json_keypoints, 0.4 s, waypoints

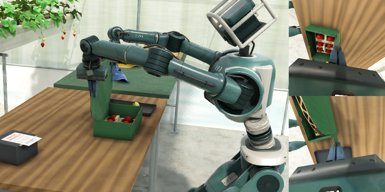R 599 -135 185, 0 25 -97, 100 0 0, 2. L 596 147 190, 0 -26 -97, 100 0 0, 2. Base. Camera 150 1633 643, 15 -95 -28, -98 -18 5
{"right": {"points": [598.2, -164.6, 301.7, 587.7, -135.1, 185.4, 609.8, -135.1, 185.5]}, "left": {"points": [595.9, 178.0, 306.1, 607.4, 147.1, 190.1, 585.1, 147.1, 190.1]}, "base": [0.0, 0.0, 0.000]}

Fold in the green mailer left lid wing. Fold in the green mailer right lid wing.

{"right": {"points": [585.0, -162.6, 301.7, 580.5, -131.4, 185.4, 603.5, -136.6, 185.5]}, "left": {"points": [581.2, 175.7, 306.1, 600.1, 148.4, 190.1, 577.2, 143.0, 190.1]}, "base": [0.2, -0.2, 0.000]}
